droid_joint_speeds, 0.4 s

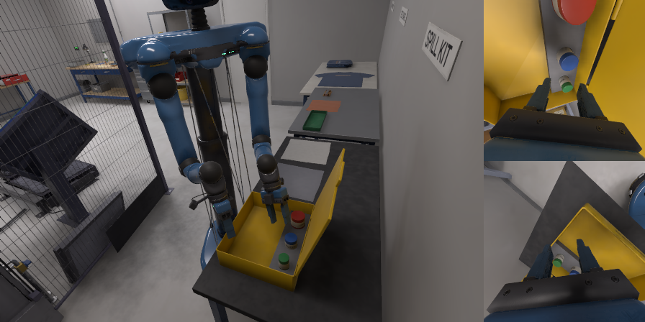R joints -5 13 109 -1 -102 -83, 558 -174 1046, 34 2 -94, -94 4 -33, 47. L joints -24 12 99 -9 -83 -38, 571 29 1001, 48 -6 -87, 78 49 40, 52. Torso joints 801. Base. Camera 1133 -317 1702, -79 31 -54, 42 90 -10

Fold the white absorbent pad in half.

[-0.17, -0.27, 0.05, -0.22, 0.03, 0.56, 0.50, 0.05, 0.08, -0.05, 0.16, -0.21, -0.70, 0.48, 0.000, 0.000, 0.000, 0.000]
